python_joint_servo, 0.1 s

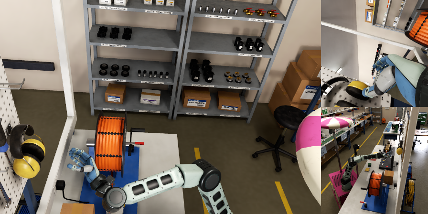R joints -20 21 54 74 50 -67 27, 756 456 527, 60 63 50, 73 -68 -4, 59, tips 12 3 105, 18 75 106, 3 75 106, -11 76 102, -23 75 92. Camera 95 802 1377, 49 -60 -63, -72 -68 10
arm.servo_j([-0.352, 0.371, 0.951, 1.294, 0.874, -1.166, 0.473])
arm.gripper.move(0.059)
arm.move_thumb(0.012, 0.003, 0.105)
arm.move_index(0.018, 0.075, 0.106)
arm.move_middle(0.003, 0.075, 0.106)
arm.move_ring(-0.011, 0.076, 0.102)
arm.move_little(-0.023, 0.075, 0.092)

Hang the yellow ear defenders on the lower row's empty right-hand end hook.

arm.servo_j([-0.284, 0.288, 0.963, 1.414, 0.915, -1.169, 0.543])
arm.move_thumb(0.012, 0.004, 0.105)
arm.move_ring(-0.011, 0.075, 0.102)
arm.move_little(-0.023, 0.077, 0.091)
